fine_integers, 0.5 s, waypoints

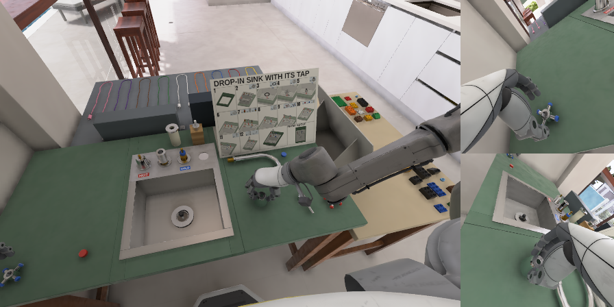R 422 -184 887, 1 0 -100, 50 86 1, 31, tips 14 26 134, 26 72 136, 7 73 135, -11 45 63. L 353 545 900, 0 0 -100, -99 -17 0, 65, tips 12 -10 134, 26 -91 135, 7 -92 135, -11 -43 71. Base. Head -12 50. Camera 129 -16 1496, 63 -13 -77, -21 -98 0
42194,-18405,88745,8172,30279,74,3070,1450,2564,13382,2566,7245,13556,650,7264,13494,-1091,4480,6280,35325,54528,90010,-24011,20172,-14,6508,1197,-1032,13412,2578,-9146,13521,716,-9175,13517,-1065,-4333,7125,0,0,0,-2098,8721

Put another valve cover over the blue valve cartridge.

47329,-13250,93283,10981,29376,96,1593,1546,4149,13097,2466,6444,13356,651,6456,13293,-1091,4558,6074,35322,54533,90009,-24012,20172,-15,6515,1214,-1040,13415,2575,-9106,13535,668,-9126,13527,-1062,-4338,7048,10,1,-2,-2124,8698
